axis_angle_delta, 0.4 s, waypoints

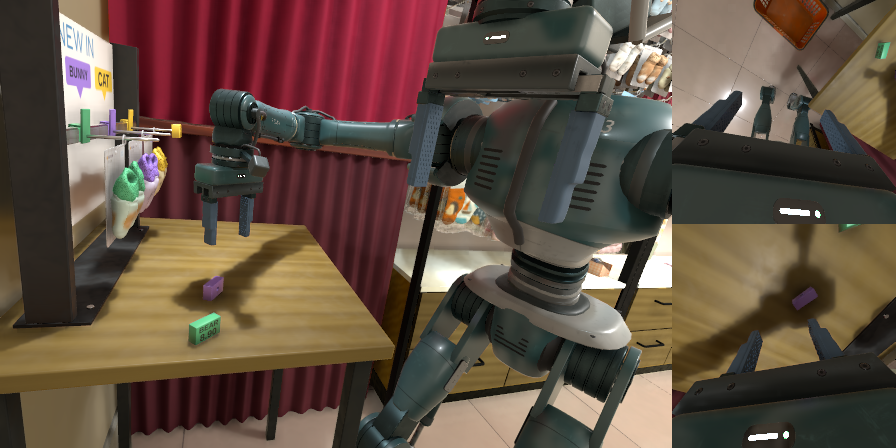R 454 -333 100, -1 1 -100, 94 33 -1, 65. L 417 81 274, 0 0 -100, 0 -100 0, 110. Base. Camera 688 231 304, -62 -74 -26, -78 61 14

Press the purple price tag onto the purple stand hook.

right position: 3.4 2.9 -3.0; rotation: -0.03 -0.01 1.00 22.3
left position: 0.0 0.0 0.0
